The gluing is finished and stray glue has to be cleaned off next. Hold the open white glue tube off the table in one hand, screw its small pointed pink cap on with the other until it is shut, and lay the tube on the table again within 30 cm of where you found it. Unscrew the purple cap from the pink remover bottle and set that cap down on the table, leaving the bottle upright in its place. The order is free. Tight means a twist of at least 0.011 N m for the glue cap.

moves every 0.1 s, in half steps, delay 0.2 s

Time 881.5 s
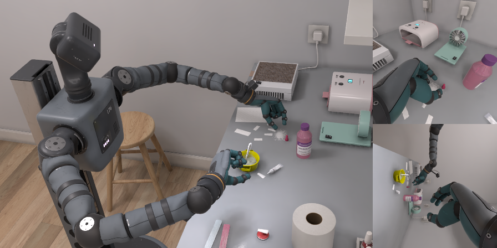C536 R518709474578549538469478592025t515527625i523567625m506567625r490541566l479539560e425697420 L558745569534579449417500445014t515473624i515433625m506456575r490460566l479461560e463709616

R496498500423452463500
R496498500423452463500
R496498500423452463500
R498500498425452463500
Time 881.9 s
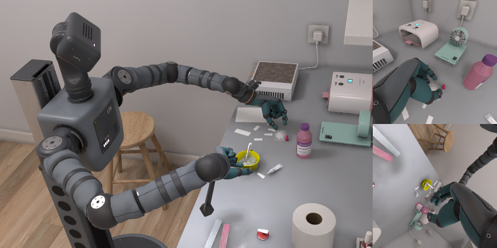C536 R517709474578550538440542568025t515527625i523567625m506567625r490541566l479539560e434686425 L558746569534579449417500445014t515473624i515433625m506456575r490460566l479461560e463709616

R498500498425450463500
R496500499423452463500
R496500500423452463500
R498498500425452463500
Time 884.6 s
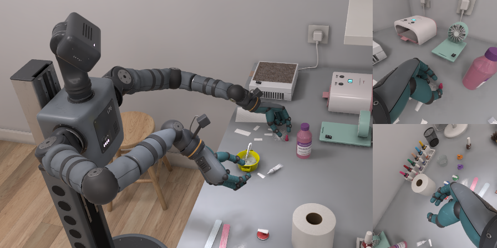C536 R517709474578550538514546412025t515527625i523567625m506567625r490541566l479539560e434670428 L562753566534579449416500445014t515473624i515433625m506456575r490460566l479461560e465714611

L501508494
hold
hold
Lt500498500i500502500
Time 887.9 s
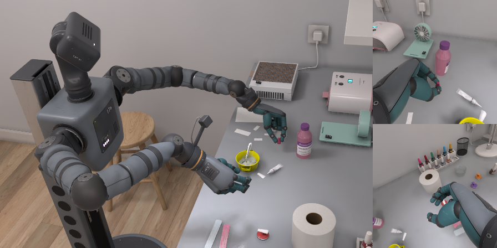C536 R516715475552569551555518419025t515527625i523567625m506567625r490541566l479539560e429670424 L554746548510579439401500485000t515465624i517445625m506455563r490457556l478458551e467711611

R496510500480472502500 L474498453500536500500
R496510502480470502500 L472500453500536500500
R498510500480470502500 L472498451500536500500
R498512500480472502500 L474498451500536500500
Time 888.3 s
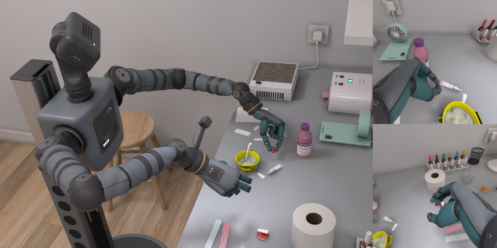C536 R515718475539578550572508431025t515527625i523567625m506567625r490541566l479539560e428669424 L548746538492579439401500512000t515465624i517445625m506455563r490457556l478458551e470712607

R496512502480472500500 L472498451500538500500
R496510502478470501500 L472498451500538500500
R496510502478470503500e507488509 L472498451500536500500
R496510502480470502500e509488511 L472498451500536500500
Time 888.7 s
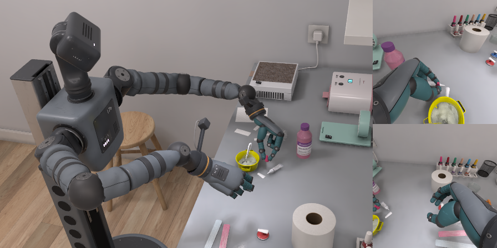C536 R514721475527586544586499449025t515527625i523567625m506567625r490541566l479539560e428669424 L541746527475579444408499540000t515465624i517445625m506455563r490457556l478458551e474714601

R496510502480470502500 L472498453500536500500
R496512502480472502500 L472498451500536500500
R496512502480472502500 L472500451500536498500
R497512504480470502500 L474502453500534498500t503489497
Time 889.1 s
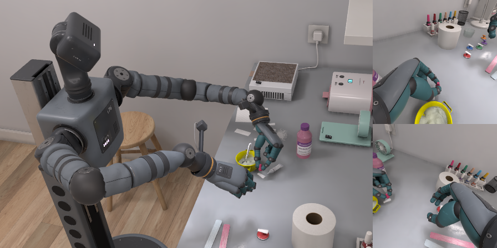C536 R514724475516592535595495471025t515527625i523567625m506567625r490541566l479539560e429666426 L535746516460579453423499564000t515465624i517445625m506455563r490457556l478458551e479715591

R497512504480470502500 L477516460500528500500
R496512502478472503500 L482530472500520500500
R495512505478470503500 L490534485500510500500
R495512507480470502500 L494530497
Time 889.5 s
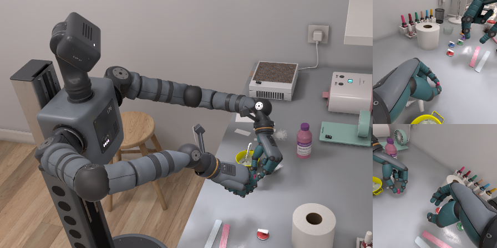C536 R513727475508597524599494491025t515527625i523567625m506567625r490541566l479539560e431665428 L530748508451579463439500579000t516465624i517445625m506455563r490457556l478458551e483714579

R495512505480470502500 L496524502
R495512505480472502500 L498516502
R497510504484478502500 L498508500
R496506502488484501500
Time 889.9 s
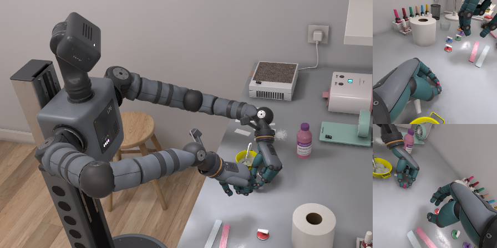C536 R513730476501600508598497517025t515527625i523567625m506567625r490541566l479539560e434665430 L529755506449579465443500582000t516465624i517445625m506455563r490457556l478458551e483716575

R496502502494490501500
hold
hold
hold
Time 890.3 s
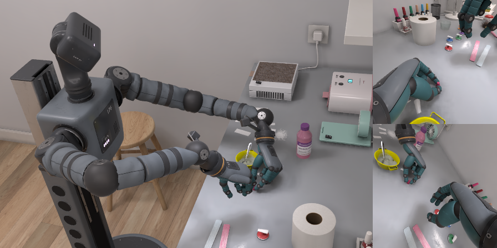C536 R512731476500600500596500528025t515527625i523567625m506567625r490541566l479539560e436666431 L529756506450579465443500582000t516465624i517445625m506455563r490457556l478458551e483716574

hold
hold
L496500502
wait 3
L496498500t501495498i500505498
Lt500501500i500501500
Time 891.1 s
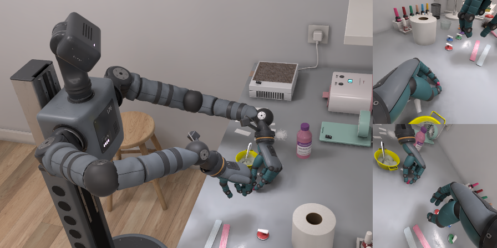C536 R512731476500600501596500528025t515527625i523567625m506567625r490541566l479539560e436666431 L529756506450579465443500582000t516465624i517445625m506455563r490457556l478458551e483716574

Li500499500
Lt500501500i500499500
Lt500502500i500498500
Lt500502500i500497500
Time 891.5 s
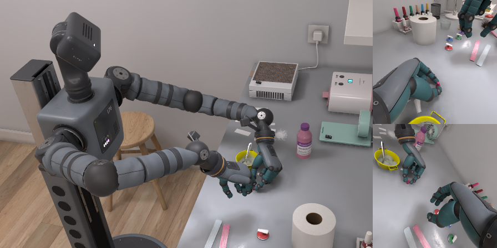C536 R512731476500600501596500528025t515527625i523567625m506567625r490541566l479539560e436666431 L529756506450579465443500582003t515467624i516443626m506455563r490457556l478458551e483716574

Lt500507500i499490500m500502503r500502504l501502502
Lt500505500m500502505l500501503
Lm500501507r500502507l501502505
Lr500500504l500501504
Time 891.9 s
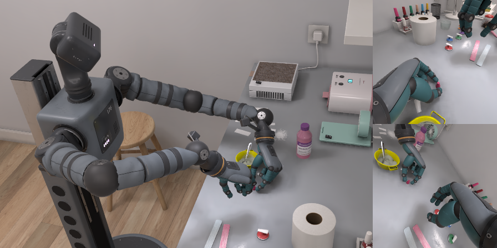C536 R512731476500600501596500528025t515527625i523567625m506567625r490541566l479539560e436666431 L529756506450579465443500582011t515472624i516437626m506456565r490458558l478459552e483716574

Lr500500504
Lm500500502l500500502
Lm500500502r500500502
Lm500500502l500500502
Lm500500502r500501501
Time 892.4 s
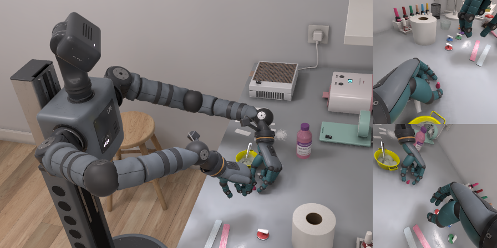C536 R512731476500600501596500528025t515527625i523567625m506567625r490541566l479539560e436666431 L529756506450579465443500582014t515474624i515433626m507457572r490459565l478460558e483716574

Lm500499502r500501501
Ll501501501
L496490500t500503500i500497500
L496474500
L500460504502500498500e509480507
L505452509505498493500e510474515
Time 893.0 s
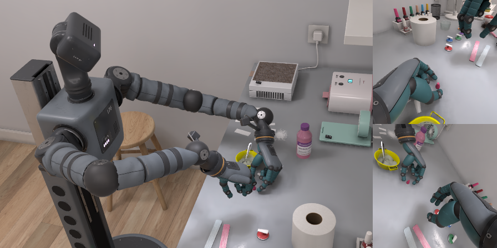C536 R512731476500600501596500528025t515527625i523567625m506567625r490541566l479539560e436666431 L529755506450579465443500582017t515475624i515431626m507456574r490460566l479461560e483716575

L515454520509496489500
L524462533514496482500
L531470541517494476500
L533470540519494475500
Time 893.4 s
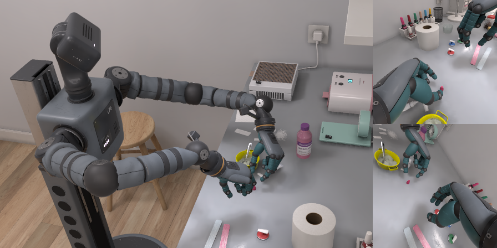C536 R512731476500600501596500528025t515527625i523567625m506567625r490541566l479539560e436666431 L532746510456584468441499581019t515477624i515430626m507456574r490460566l479461560e484711579

L533472540519494475500
L533474540519494475500
L528476535515494478500
L519482524512496484500
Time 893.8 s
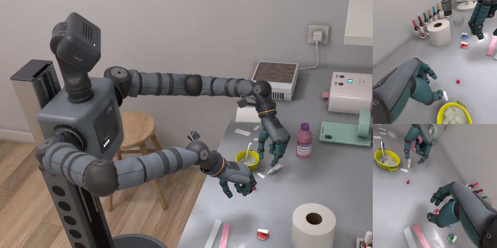C536 R512731476500600501596500528025t515527625i523567625m506567625r490541566l479539560e436666431 L541740519474594480437499578019t515477624i515430626m507456574r490460566l479461560e485706584

L510490515507496491500
hold
hold
hold
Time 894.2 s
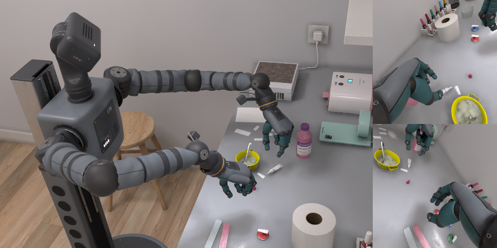C536 R512731476500600501596500528025t515527625i523567625m506567625r490541566l479539560e436666431 L546737525484598486434500575019t515477624i515430626m507456574r490460566l479461560e485703587

hold
hold
L496500499
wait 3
Lt500501500i499498500
Lt500508502i499489502
Lt500521502i499477501
Lt500529499i500471498
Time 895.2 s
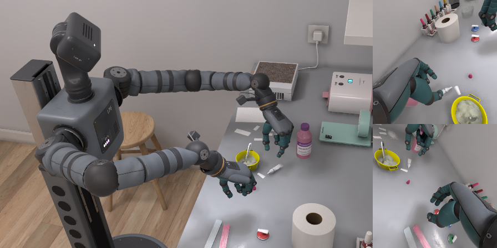C536 R512731476500600501596500528025t515527625i523567625m506567625r490541566l479539560e436666431 L546737524484598486434500575020t515477624i515428626m507456574r490460566l479461560e485703587

Lt500526497i501477496
Li501488497
hold
hold
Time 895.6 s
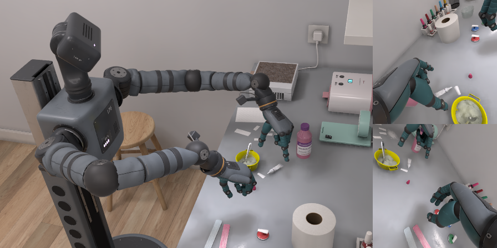C536 R512731476500600501596500528025t515527625i523567625m506567625r490541566l479539560e436666431 L546737524484598486434500575068t515509624i515396624m507456574r490460566l479461560e485703587

hold
R504506514 L496494500t500495501i500505501
R510512529500502500500 L496488500t500489502i500511502
R520520550500504500500e541502541 L498484500t500487501i500512501
R530526565500506500500e551506556 L498482500t500489498i500513495
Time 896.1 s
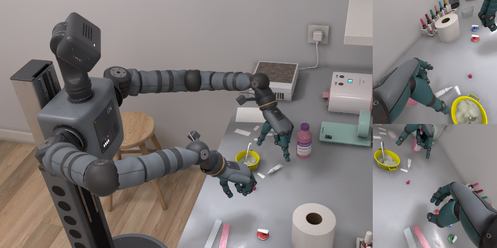C536 R513732477500600501596500528025t515527625i523567625m506567625r490541566l479539560e437666432 L546737524484598486434500575070t515511623i515396624m507456574r490460566l479461560e485703587

R533530575500506500500e556518566 L498480500t500490493i500512490
R534532576500506498500e553522570 L496480499502500500500t500489486i501512483
R533528571500506498500 L496480499t501490485i501510488
R528526561500506498500 L496482499t501490489i501510493
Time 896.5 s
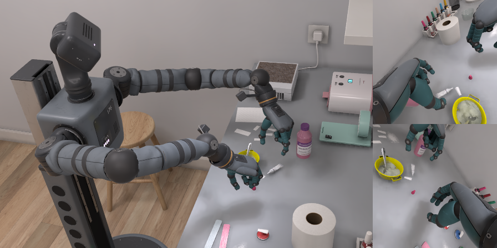C536 R519738491499600501597501524025t515527625i523567625m506567625r490541566l479539560e447667443 L546733525484598486434500575044t515494622i515415620m507456574r490460566l479461560e485701587

R517518544 L496488499t501488495i501510499
R509510527 L496494499500502500500t501490498i501505500
R503504512 L496504499i501505500
L498516498t500503499i500502499
